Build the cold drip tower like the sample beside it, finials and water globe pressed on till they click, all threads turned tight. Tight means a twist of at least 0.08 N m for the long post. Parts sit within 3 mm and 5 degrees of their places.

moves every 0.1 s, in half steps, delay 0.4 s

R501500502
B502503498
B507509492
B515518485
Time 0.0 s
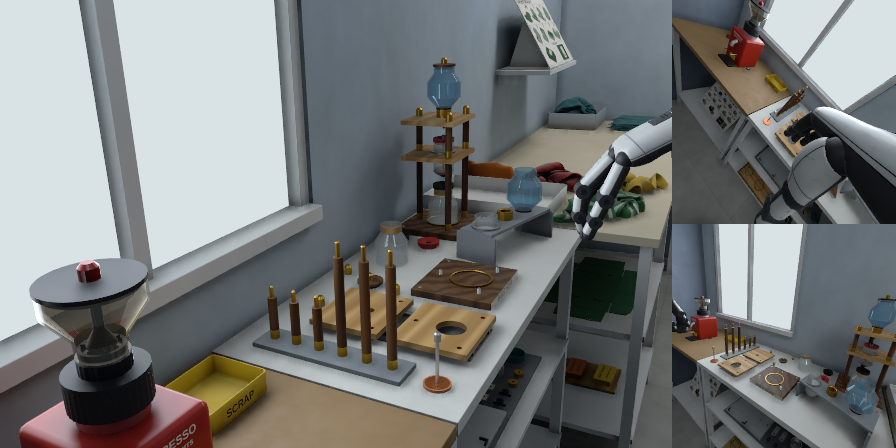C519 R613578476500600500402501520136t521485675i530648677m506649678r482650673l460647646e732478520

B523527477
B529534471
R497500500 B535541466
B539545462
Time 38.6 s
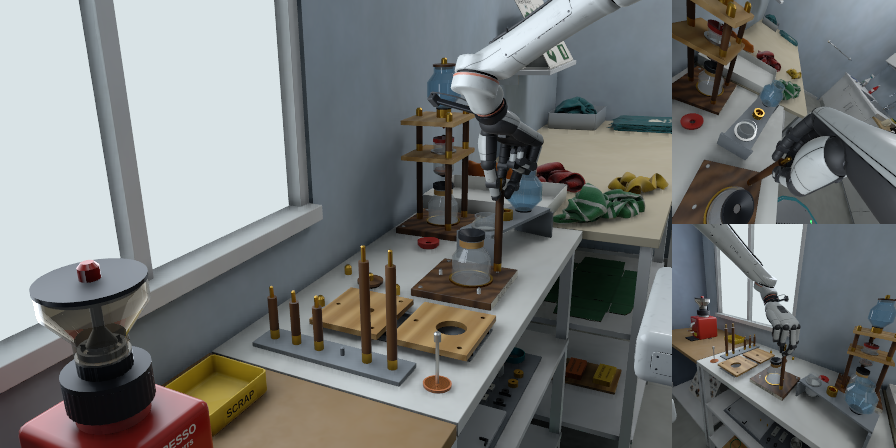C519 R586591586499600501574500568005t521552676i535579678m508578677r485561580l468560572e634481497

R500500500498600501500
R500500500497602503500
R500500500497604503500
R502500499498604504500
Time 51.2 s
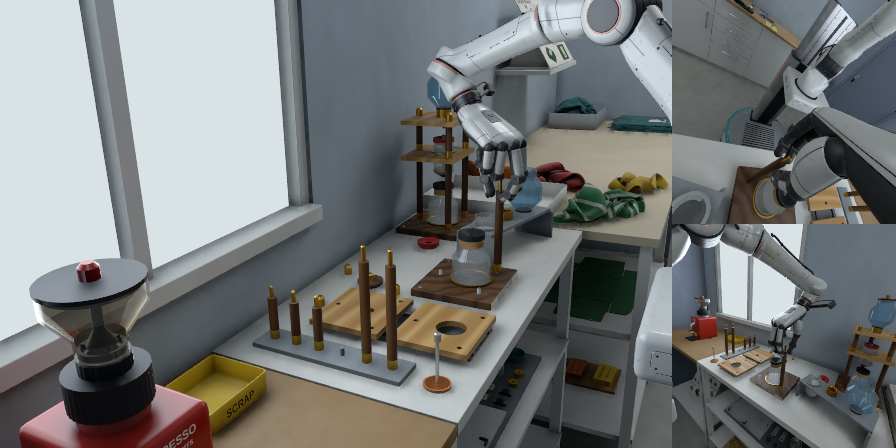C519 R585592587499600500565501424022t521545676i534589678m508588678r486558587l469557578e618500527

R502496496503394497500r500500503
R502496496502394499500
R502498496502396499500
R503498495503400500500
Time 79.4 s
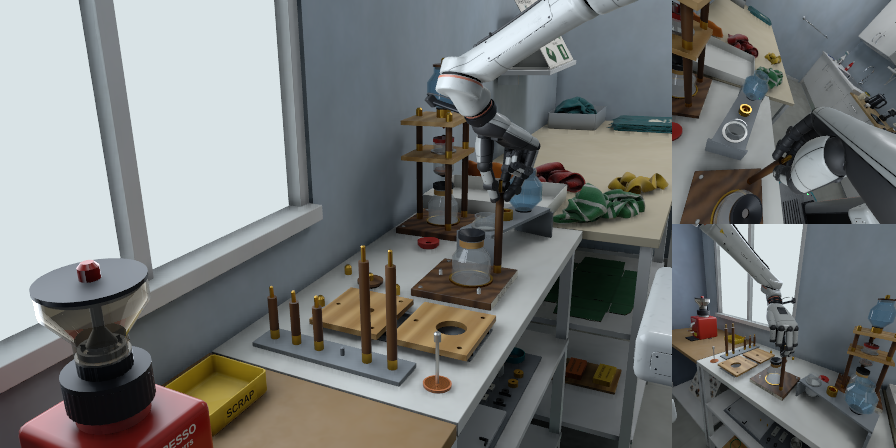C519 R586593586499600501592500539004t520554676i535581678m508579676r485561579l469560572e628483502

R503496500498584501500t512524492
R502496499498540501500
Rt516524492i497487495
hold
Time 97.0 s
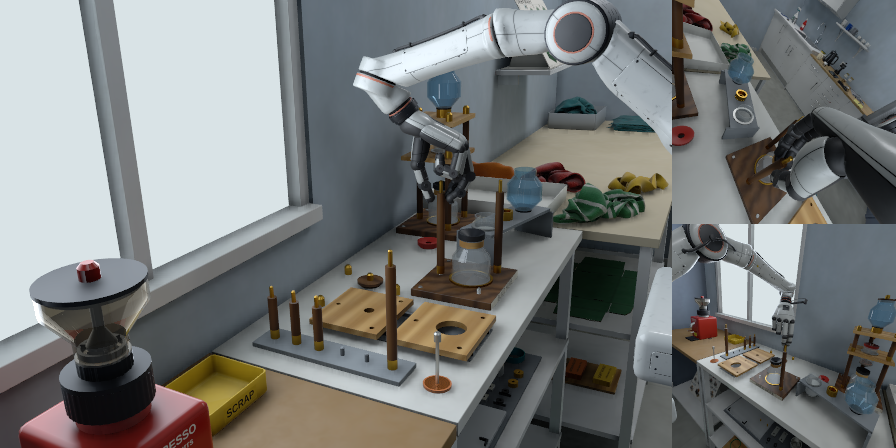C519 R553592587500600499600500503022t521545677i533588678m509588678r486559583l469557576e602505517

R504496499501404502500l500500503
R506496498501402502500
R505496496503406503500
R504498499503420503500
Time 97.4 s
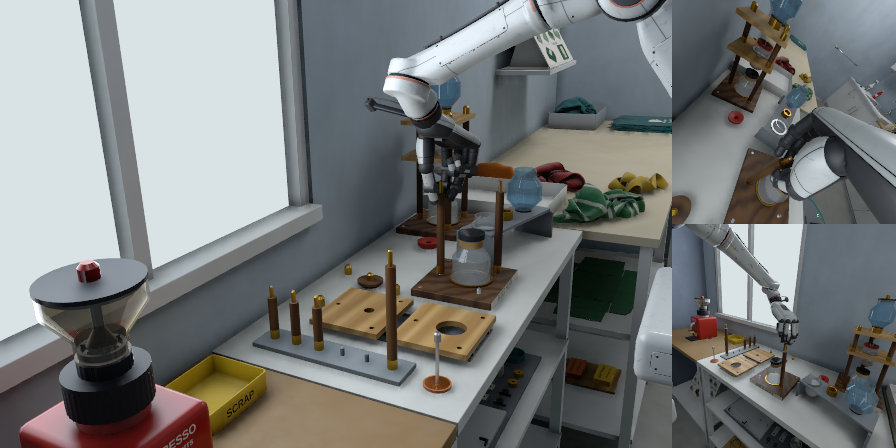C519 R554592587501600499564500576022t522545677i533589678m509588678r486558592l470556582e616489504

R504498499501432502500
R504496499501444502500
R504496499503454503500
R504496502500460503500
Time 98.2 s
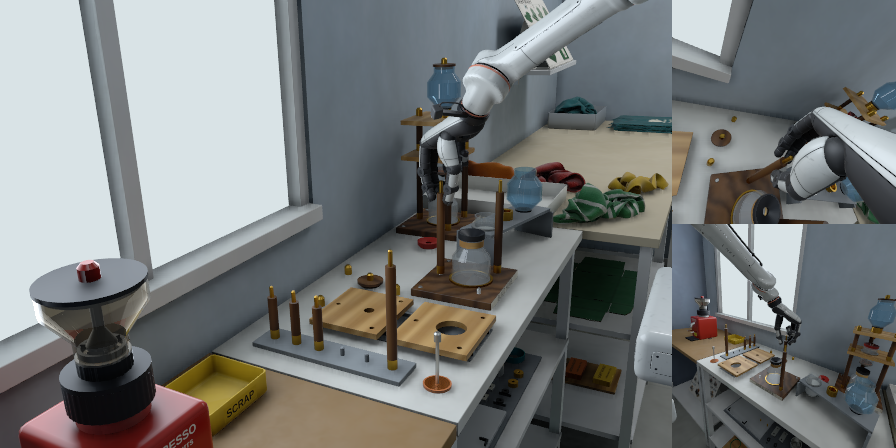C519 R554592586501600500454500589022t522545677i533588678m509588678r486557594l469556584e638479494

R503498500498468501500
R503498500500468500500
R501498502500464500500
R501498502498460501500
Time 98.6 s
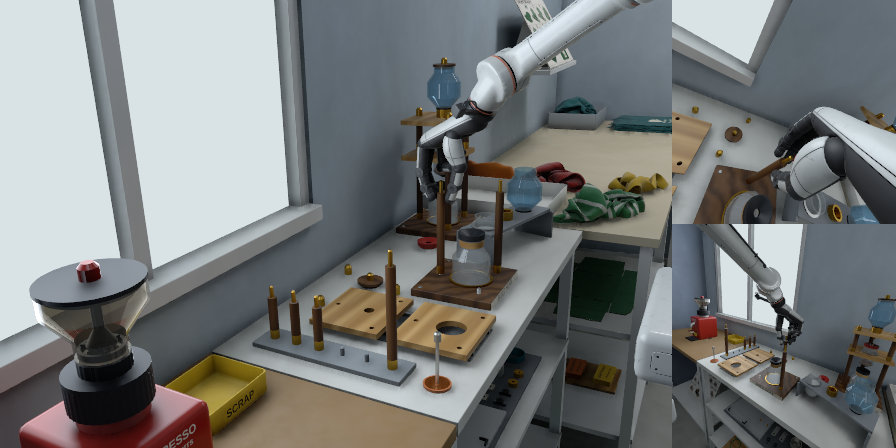C519 R554592586501600500436500577022t522545677i533588678m509588678r486557594l469556584e639479495

R501498502498454501500
R503498500500448503500
R503498500498438501500
R501498502498428501500
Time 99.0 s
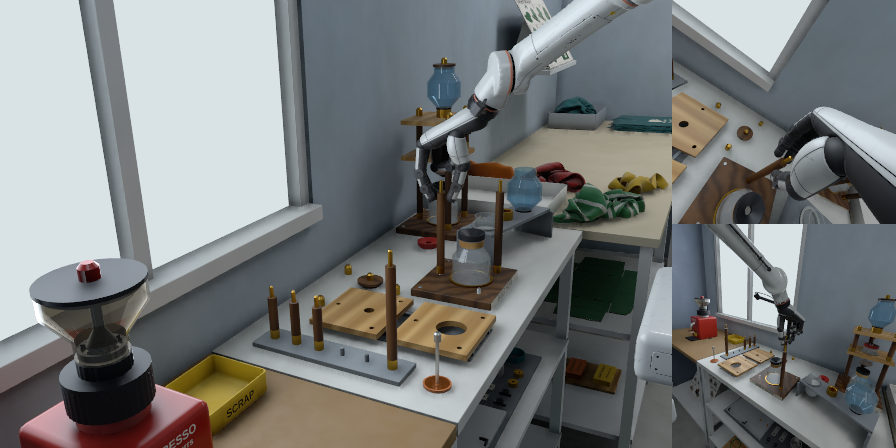C519 R554592587501600500416501555022t522545677i533588678m509588678r486557594l469556584e639480499

R501500502497420500500
R503502503499414498500
R501500502499406498500
R503500500496406498500
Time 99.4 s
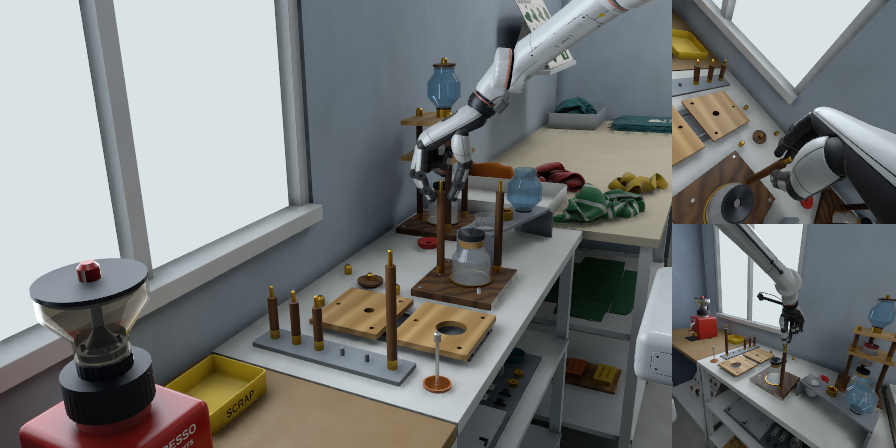C519 R554592587500600501402500517022t522545677i533588678m509588678r486557594l469556584e637483506

R503500500496410498500
R503502500497440497500
R502500499496480495500
R503498497497496497500
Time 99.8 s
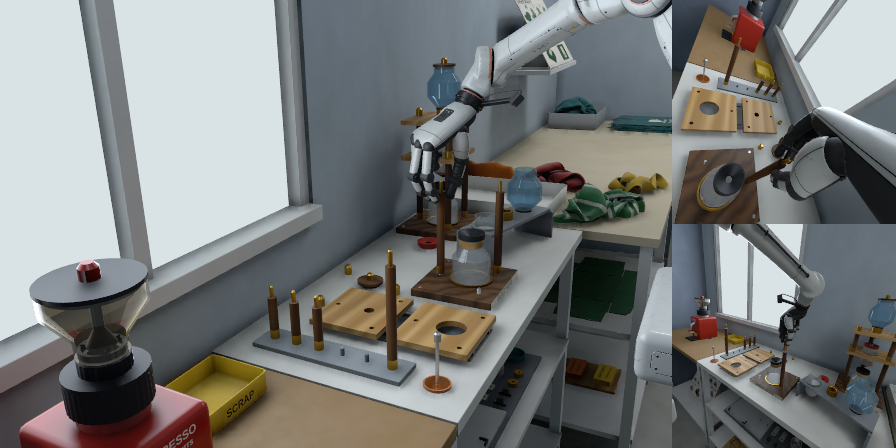C519 R554591587499600502412500453022t522545677i533588678m509588678r486557594l469556584e629492522

hold
Rt500501500i500498500m500498500
R502500499t500505500i500495500m500494500
R502500499500498500500i500495500
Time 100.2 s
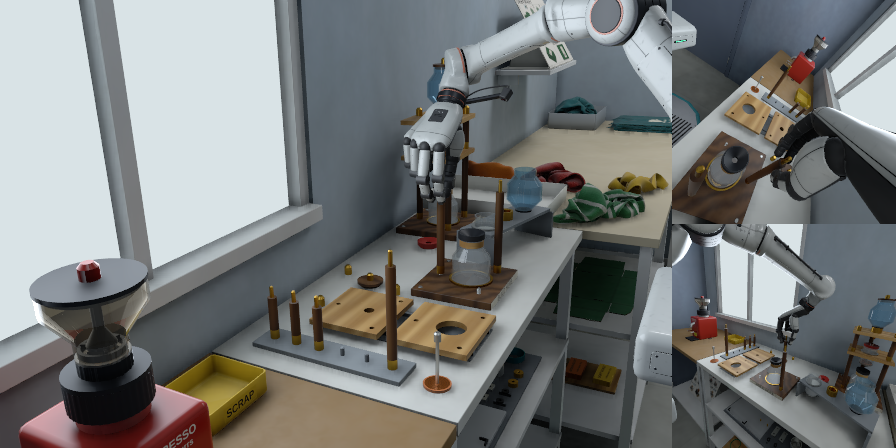C519 R554591588499600501441500419022t522545677i533588678m509588678r486557594l469556584e622501531

R502500499t500504500i500495500m500494500
R502500499500502500500t500504500i500495500m500494500
Rt500504500i500494500m500494500
R502498499500504500500t500502499i500498499m500499499
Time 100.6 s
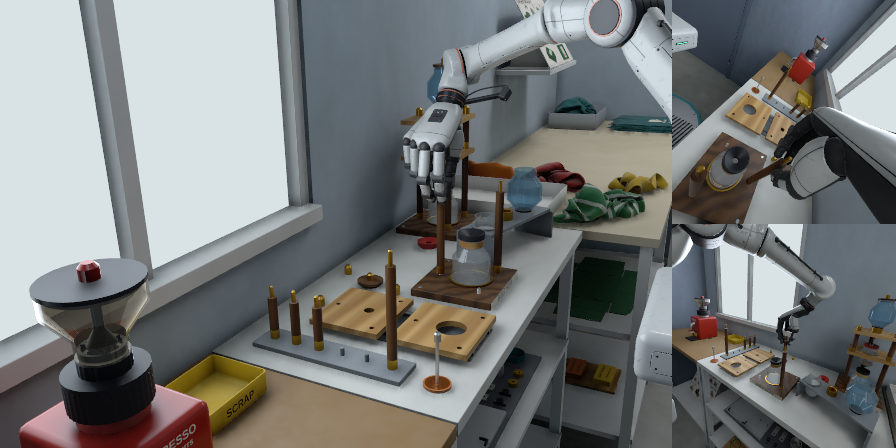C519 R554592588500600500441500419016t522547677i533585678m509585678r486557594l469556584e621502532

R502498499500508500500t500508497i499496498m500497497r500500498l501500498
R503498497500516500500t501515495i498494497m500494496r500500496l501501496
R503498497500544500500t502517495i498492497m500492496r500500496
R503498497500576500500i498491497r500500496l501501496
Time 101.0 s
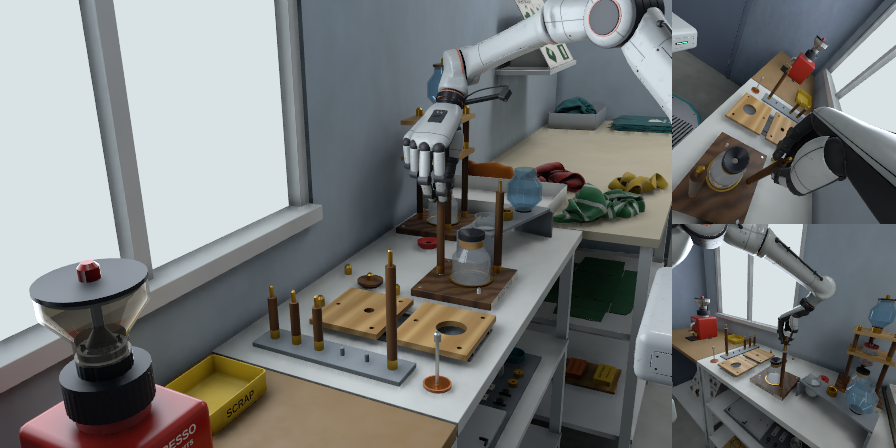C519 R554592588500600500441500420009t522550677i534581679m509579679r486557594l469556584e621502532

R505496496501592502500r500500496l501501497
R503496495504594502500r500500496l501501497
R503496495504592502500r500501496l500501497
R502498496503582503500
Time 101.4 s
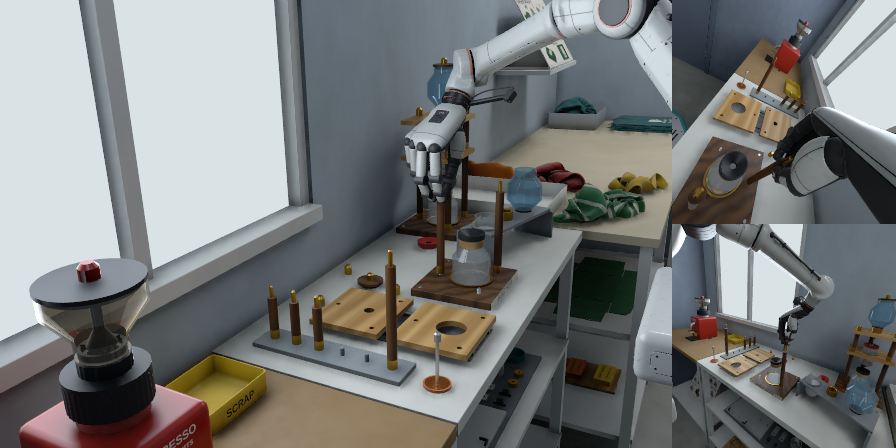C519 R554592588501600499422500437007t521552676i533581678m509580678r486557590l470557581e624498529

R502496496503576503500r499501496l500501497
R502496496504562502500
R502498496504552499500r499501497l500501497
R502498496502548499500
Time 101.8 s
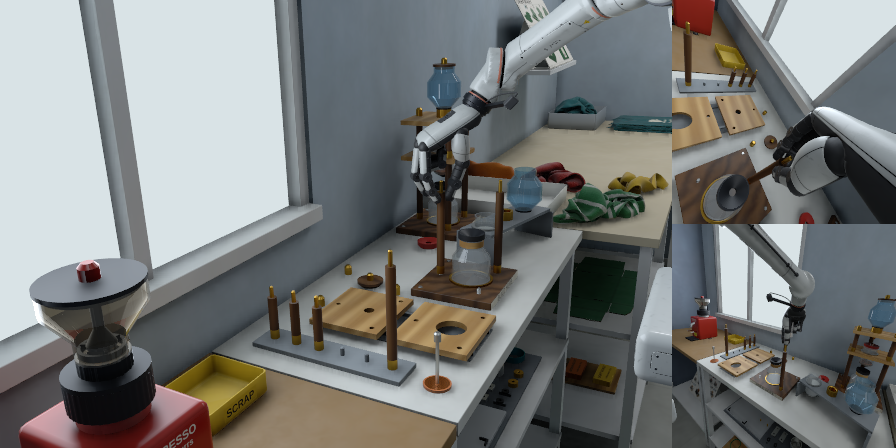C519 R554592587501600499400501503007t521552676i533581678m509580678r486558585l470558577e634486513

R502498496503542500500r500502498
R502498496503538500500
R500498497502532499500
R500498497502530499500
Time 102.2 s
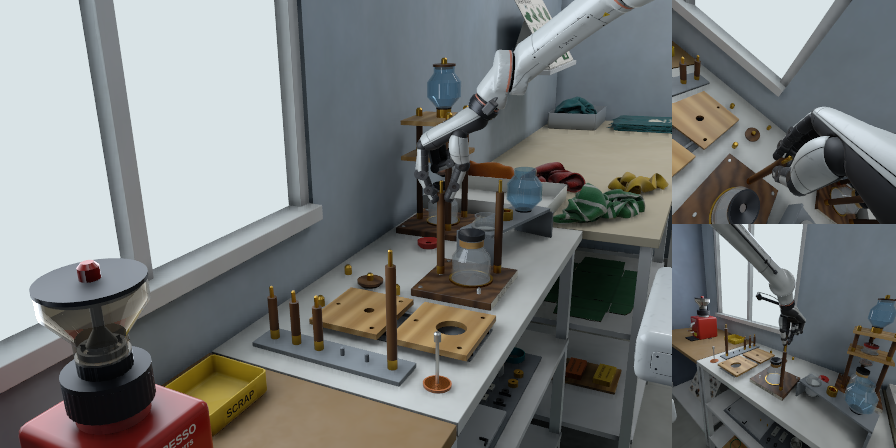C519 R554592587500600499412501547007t521552676i534581678m509580678r486559581l469559573e638481502

R500498497502530499500
R500498497502530499500
R500498497502530499500
R500498497502532499500
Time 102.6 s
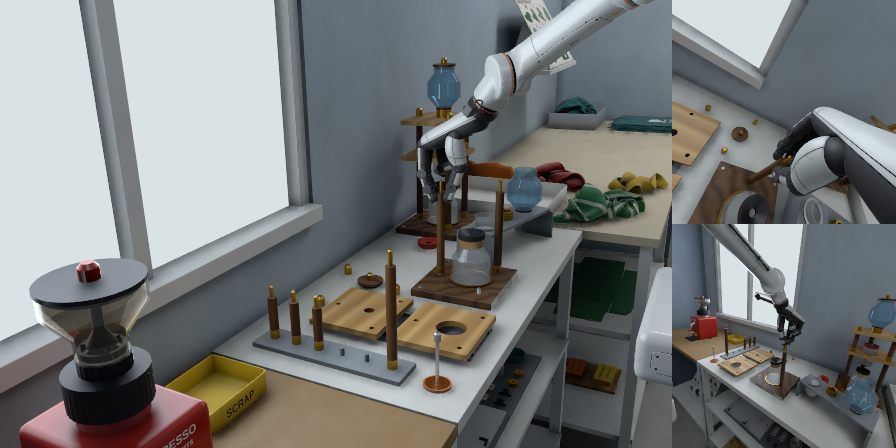C519 R554592587500600499428500570007t521552676i534581678m509580678r486560580l469560573e639480497

R500498497500536500500
R500498497500540500500
R500498497500550497500
R500498497500560497500
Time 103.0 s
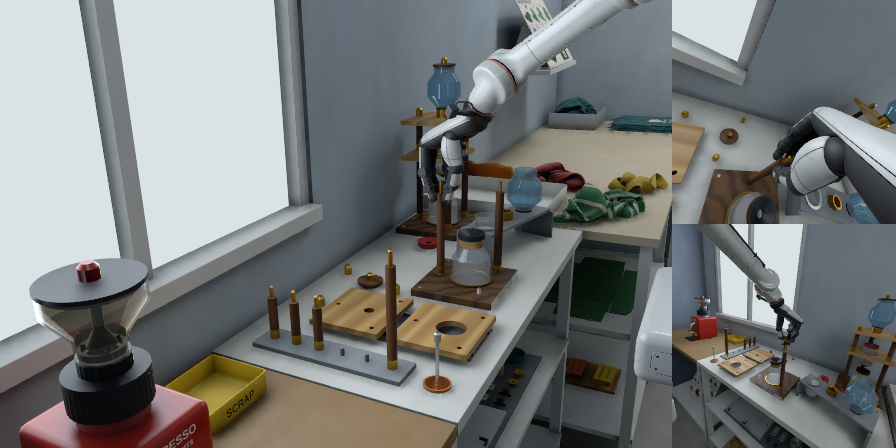C519 R554592587499600500447500585007t521552676i534581678m509580678r486560580l469560573e639479495

R499498498502570499500
R500498500500582497500
R500496500500594497500t504515495r499501499
R499496498500598497500
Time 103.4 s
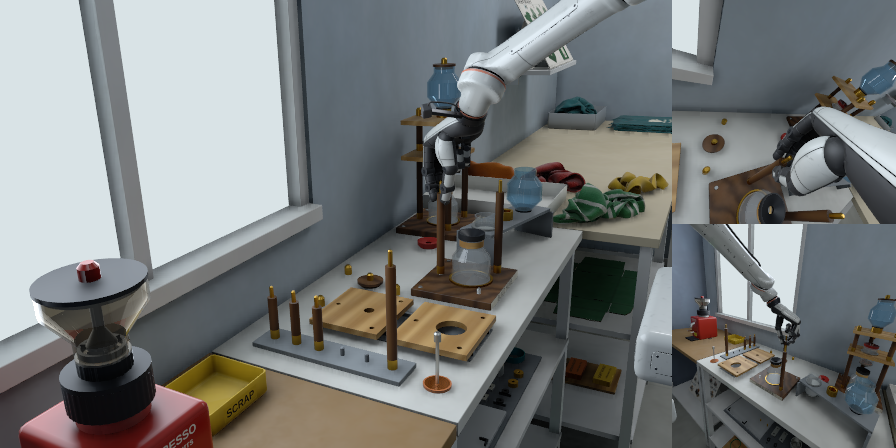C519 R554592587499600499479501598007t521552676i534581678m509580678r486560580l469560573e636480494

R500496500499596498500
R498496501499594498500
R498496501499594498500
R500496503499598498500
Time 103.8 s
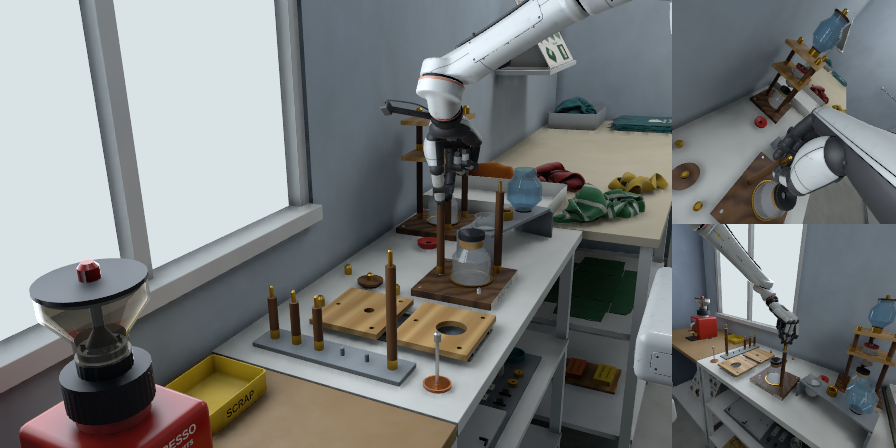C519 R554592587499600500543500590007t522552676i534581678m509579678r486561580l469560573e625484499

R501496502497596500500
R501496502497594500500
R501496502498596501500
R501498502498580501500
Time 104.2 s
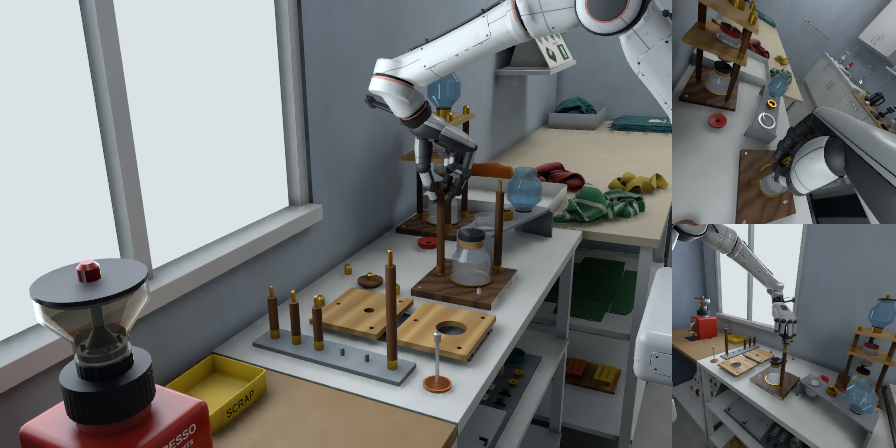C519 R554592587499600501592500538007t522552676i534581678m509579677r485561580l469560572e608496510

R501498502497544503500
hold
hold
R502496499500500500500t502513496i499492497m499494498
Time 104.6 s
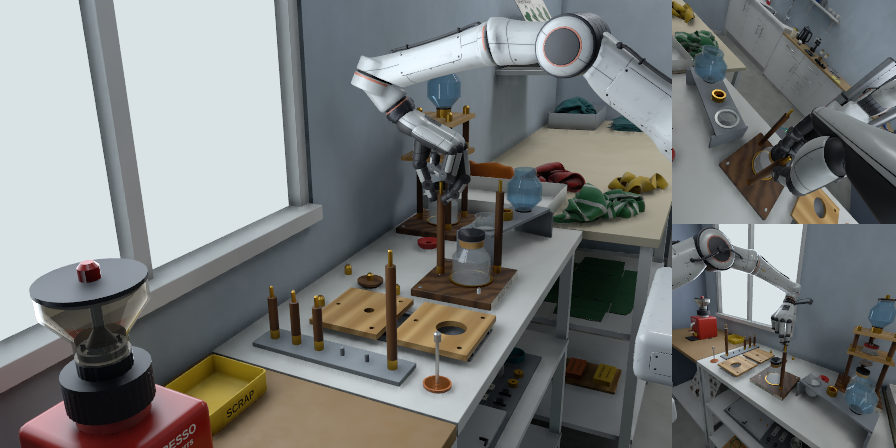C519 R553592587500600501595500469007t522552676i534581678m509579677r485561580l469560572e599512524

R503496497500502500500t501506498i499497499m500498499
Rt500499500i500501500m500501500
R502498499500498500500t500499500
R502498499500490500500t500499500i500502500m500502500
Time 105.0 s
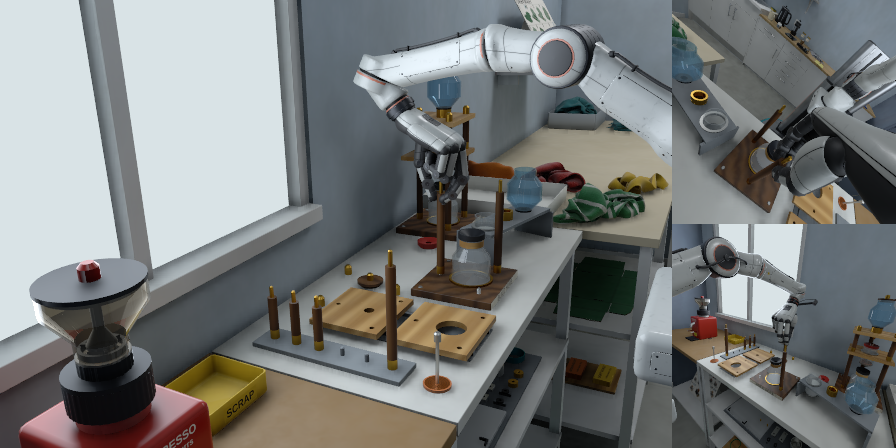C519 R553592587500600500591500458007t522552676i534581678m509579677r485561580l469560572e598517528

R502498499500476500500t500498500i500502500m500502500
R503498497500446500500t500496500i500505500m500505500r500500501l500500501
R503498497500418500500t500495500i500505500m500508500r501497504l500500504
R502496496500406500500t500497500r500497509l501497507
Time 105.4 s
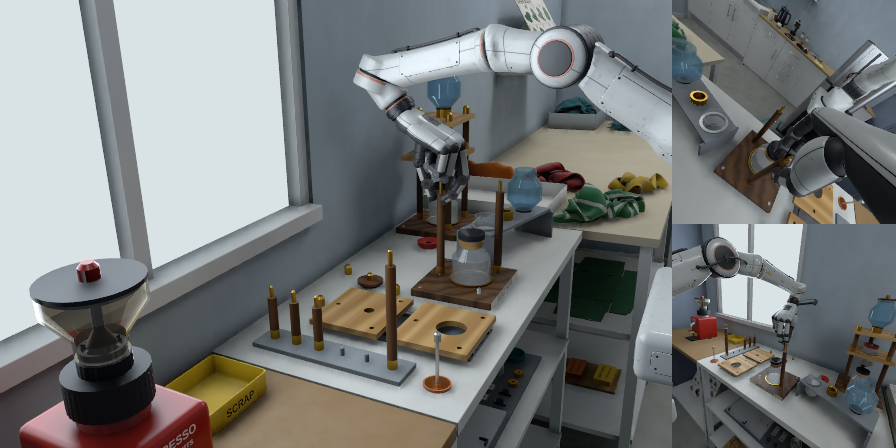C519 R553592587500600500591500459010t522550676i534583678m509580678r485561580l469560572e598517528

R502496496503406500500i500501500m500503500r500500506l502495506
R502496496503404500500r500499504l501497506
R503496495503404500500m500499500r500500503l501498504
R505496496503406500500
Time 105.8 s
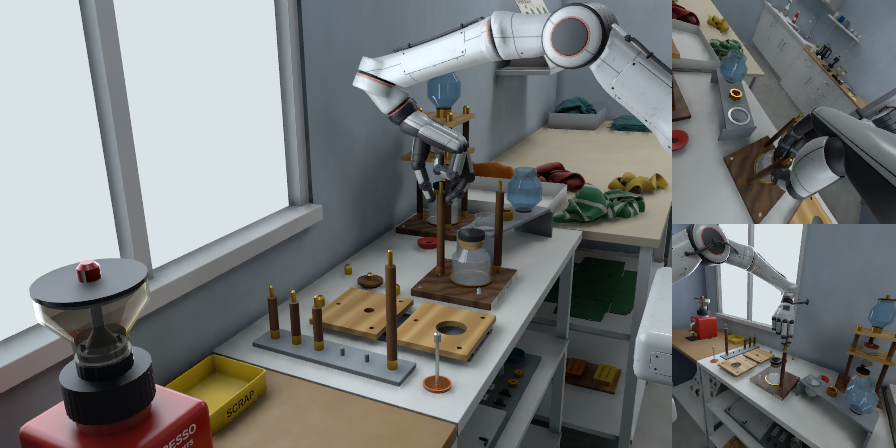C519 R554593587500600499600500504020t522545676i534588678m509587678r486559582l469559575e600508521

R503496497501404502500r500500503l501500502
R503496497501404502500r500500503l500501502
R505498496501404502500r500500503
R506498498501408502500
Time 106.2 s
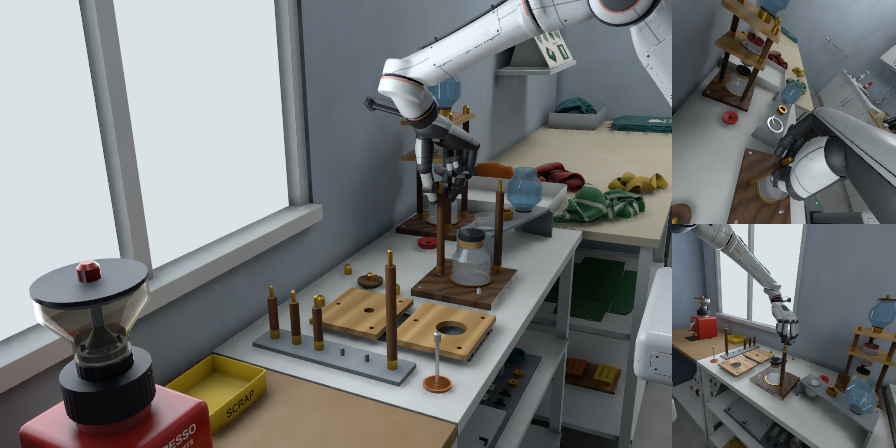C519 R554592587500600499577500563022t522545676i534588678m509589678r486558589l470555582e612492507

R504496499501418502500
R504496499501432502500r500499501
R503498500503444503500
R504496502501456504500
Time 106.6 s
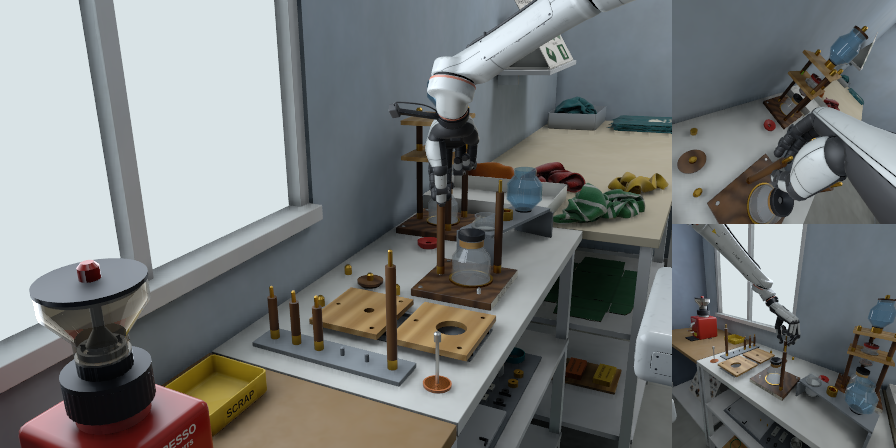C519 R554593586501600499506501600022t522545676i534588678m509588678r486558593l469555585e628482498

R504496502500464503500
R504498502500466500500
R503500500500470500500
R503498500500470503500
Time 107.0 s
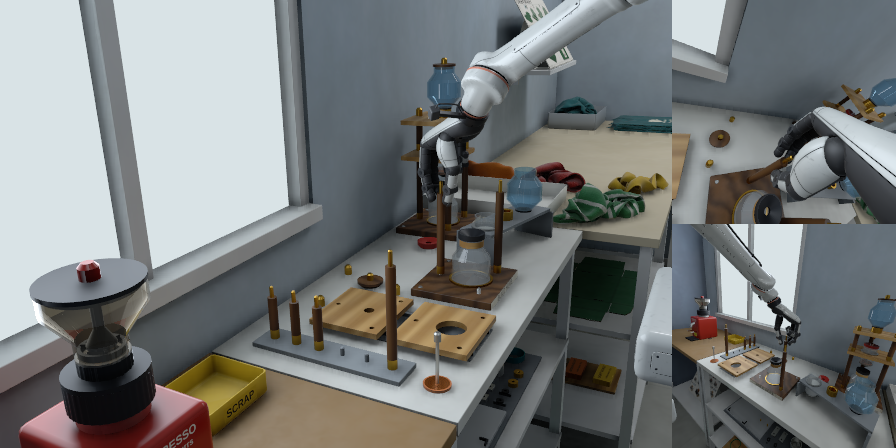C519 R554593586501600500458500591022t522545676i534588678m509588678r486557594l470556585e637479494

R504498502498470501500
R503498500498470501500
R500500500498470501500
R501498502498466501500
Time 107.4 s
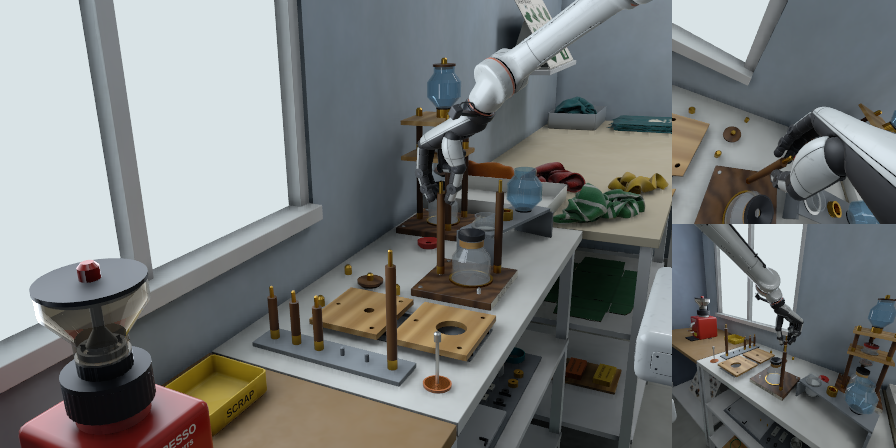C519 R554592586501600500438500579022t522545676i534588678m509588678r486557594l470556585e639479495

R503498500498462501500
R503498500498454501500
R500498500498448501500
R501498502498442501500
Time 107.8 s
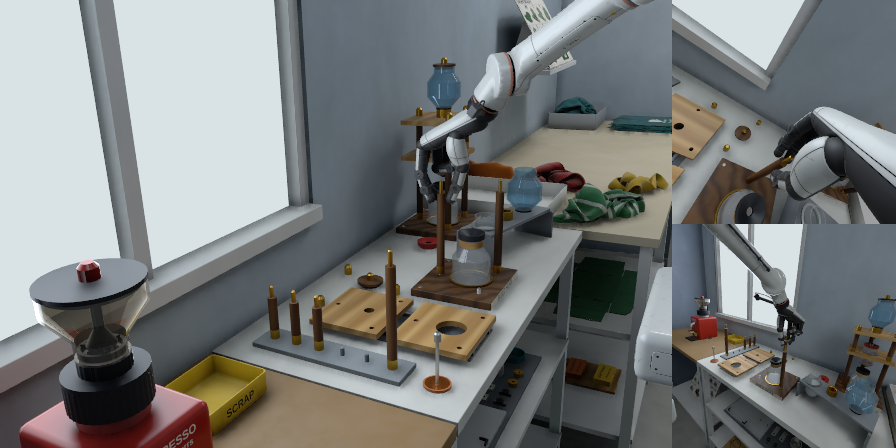C519 R554592587501600500420501559022t522545676i534588678m509588678r486557594l470556585e639480497

R501498502498430501500
R501500502497420500500
R501500502497412500500
R500500500496408498500
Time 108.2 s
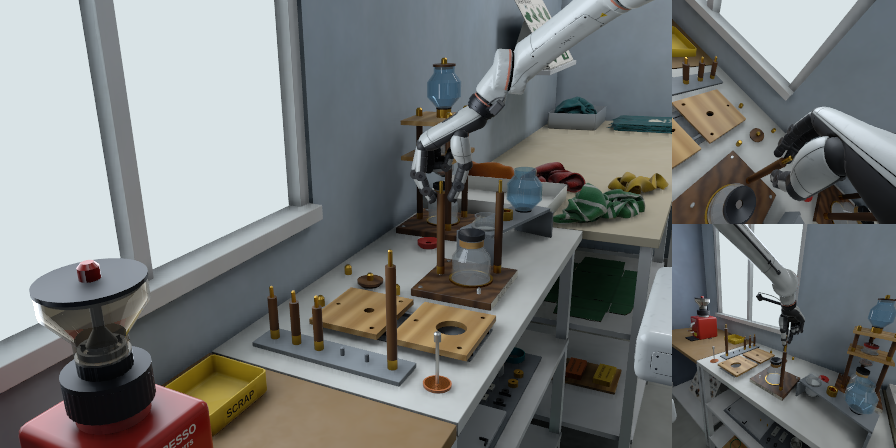C519 R554592587501600501403500526022t522545676i534588678m509588678r486557594l470556585e638482503

R500500500496408498500
R503502500496406498500
R503500500496434498500
R502500499496476495500
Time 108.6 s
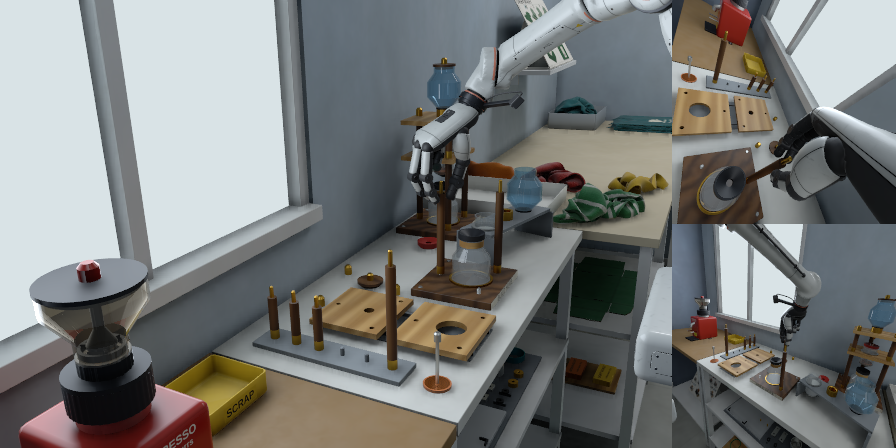C519 R554592588499600502407500463022t522545676i534588678m509588678r486557594l470556585e632488517

hold
hold
R502498499499500498500i500498500m500499500
R500498497t500504500i500494500m500495500
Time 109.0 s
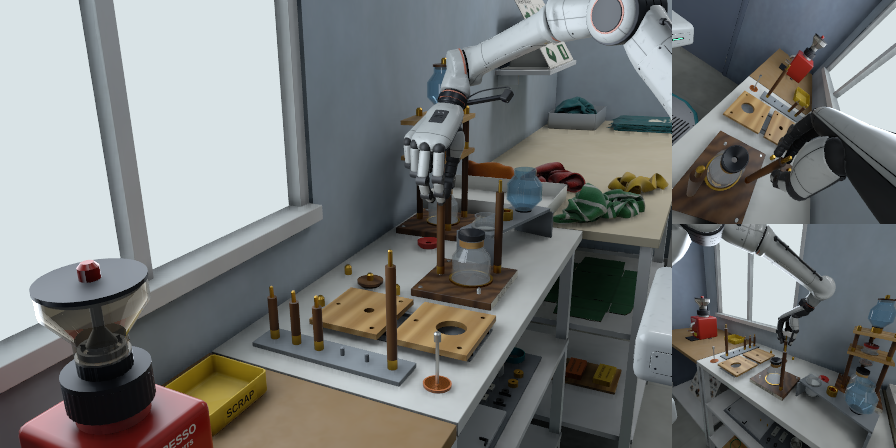C519 R554592588498600501441500419022t522545676i534588678m509588678r486557594l470556585e622501531

hold
R500498497500502500500t500504500i500494500m500495500
R502498499t500504500i500494500m500495500
R502498499500504500500i500496500m500495500
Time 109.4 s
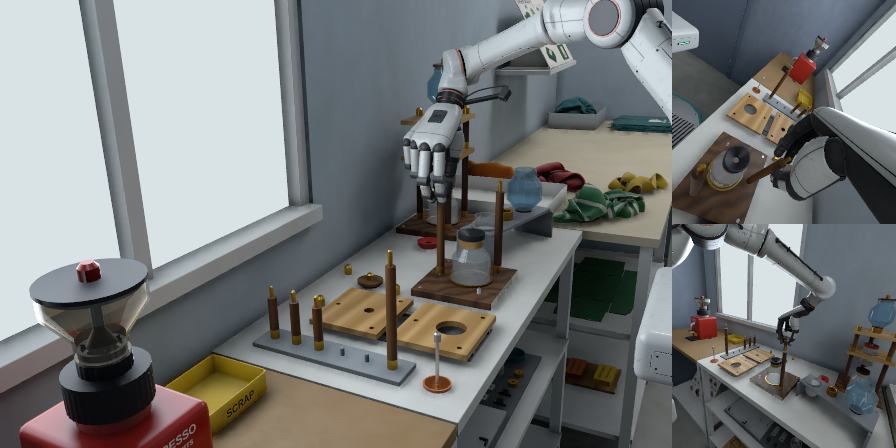C519 R554592588500600500442500419021t522545676i534587678m509588678r486557594l470556585e621502532

R502498499500510500500t500499500i499499499m500499500
R504500499501520502500t500506498i499495498m500498498r500501499l501500499
R503500497501550502500t501513496i498492497m500495497r500500496l501500496
R503498497501580502500t502518495i498490497m500493497
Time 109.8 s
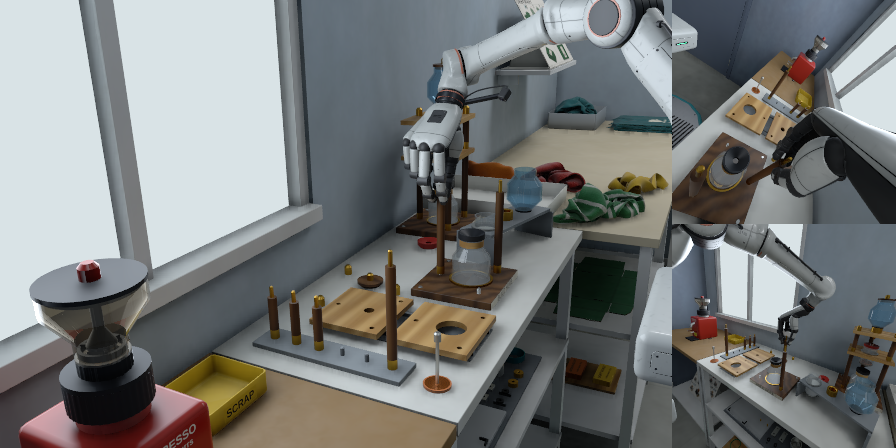C519 R554592588500600500441500420010t522549677i534581679m509581678r486557594l470556585e621502532

R503496497501592502500r500500496l501501496
R503496497501596502500t503516495i498491497m499493497r500500496l501501496
R503498497503592503500r500500496
R503498495504584502500r500501496l500501497
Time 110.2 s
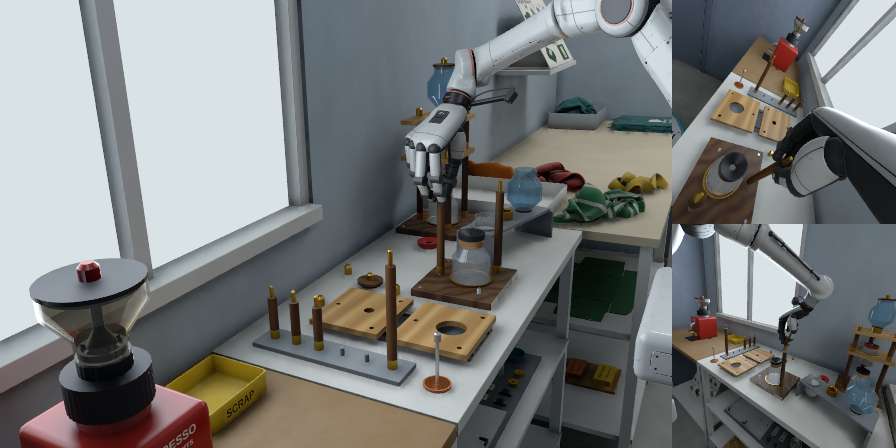C519 R554592587501600499420500440007t521551676i534579678m509580677r486557592l470556582e625498528

R502496496504574502500i497490497m500493497r500501496l500501497
R502498496504560502500
R502498496503552500500t504515495r500501496l500501497
R502498496503546497500
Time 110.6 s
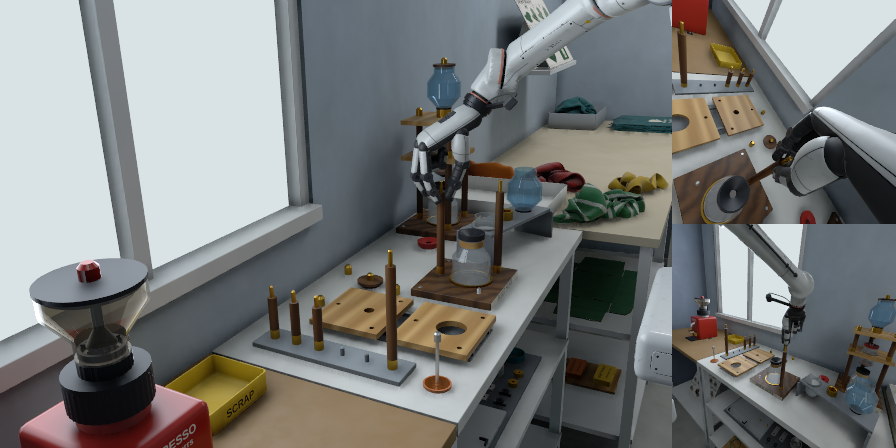C519 R554592587500600498400500505006t521552676i535579678m508580677r486557587l470557578e634486513

R502498496503540497500
R503498497503536500500r499502498l500501498
R502498499503534500500
R502498499502530499500
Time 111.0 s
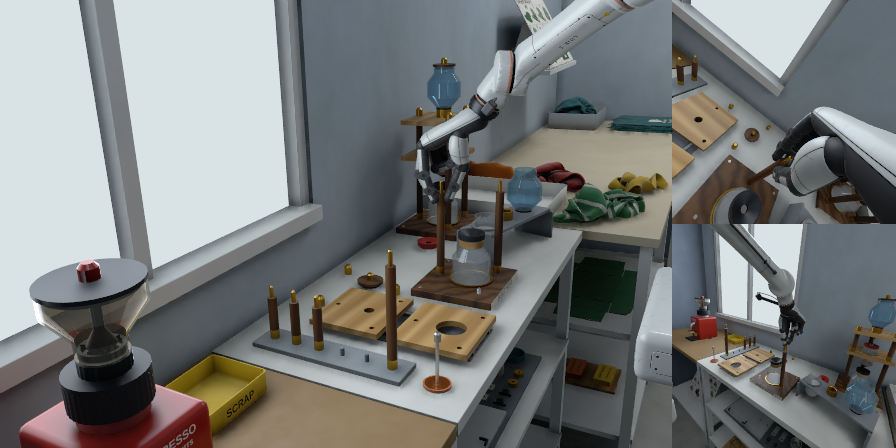C519 R554592587500600499413500549006t521552676i534580679m509580677r486558582l470558574e638481501

R502498499502530499500i498489496r500502499
R500498497502530499500
R502498496500530497500
R502498499499534498500
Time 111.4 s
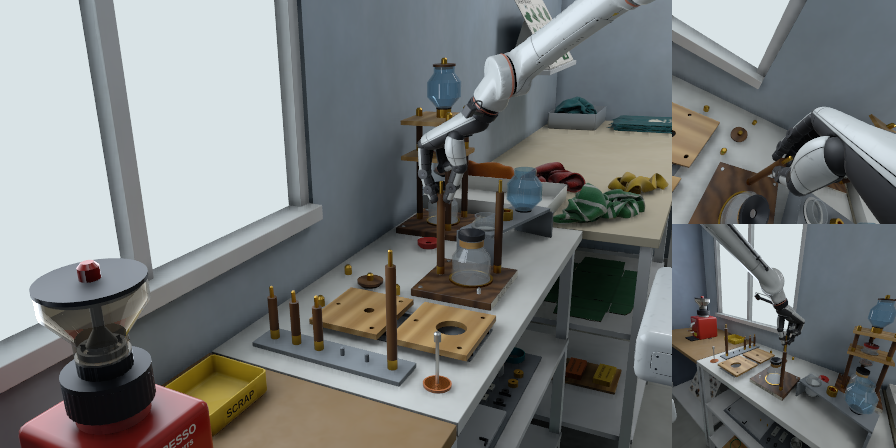C519 R554592587499600500429500571006t521552676i534580679m509580677r486560580l469559572e639479497

R502498499500538500500
R502498496502542499500
R500498497500552497500
R502498499499562498500
